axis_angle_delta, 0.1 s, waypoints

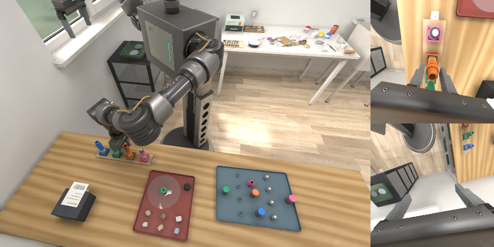R 390 -229 1351, 1 -9 -100, 79 61 -5, 110. L 490 130 902, 0 0 -100, 85 53 0, 37. Base. Camera 522 675 1646, -39 -50 -78, -78 63 -2

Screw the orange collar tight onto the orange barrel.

right position: 0.0 0.0 0.0; rotation: -0.98 -0.08 0.21 0.1
left position: 0.0 0.0 0.0; gripper: 0.0
base: 0.1 0.0 0.0
